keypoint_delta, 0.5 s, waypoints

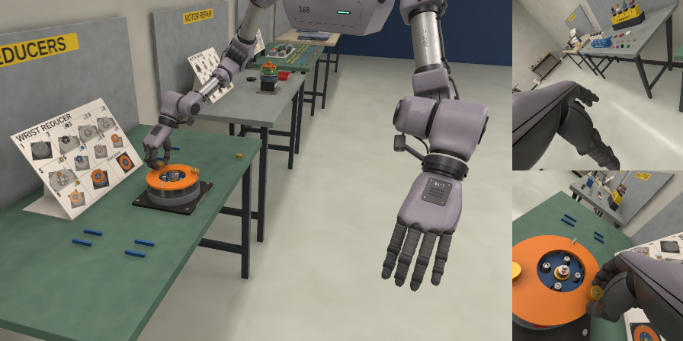R -325 596 1186, -1 100 1, -56 1 -83, 30, tips 15 24 125, 22 69 126, 5 70 126, -11 40 66, -27 37 59. L 251 392 474, 0 100 0, 57 0 82, 96, tips 15 12 123, 26 -105 124, 5 -106 125, -16 -106 122, -40 -102 103. Base. Camera 692, 1 46 89, 100 -3 0

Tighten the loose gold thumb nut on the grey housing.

R498499502460500499545500496t500500500i500500500r500500500l500500500 L500500500
